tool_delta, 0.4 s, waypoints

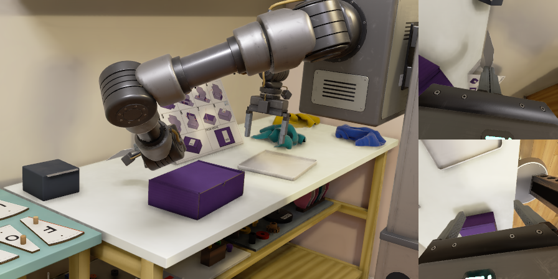R 200 429 1675, -5 99 -9, 85 0 -52, 108. L -166 428 1470, -43 32 85, -28 -94 21, 0. Camera 1390, 2 26 97, 100 -6 0

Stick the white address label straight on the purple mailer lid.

R500500500 L385460459499506498501
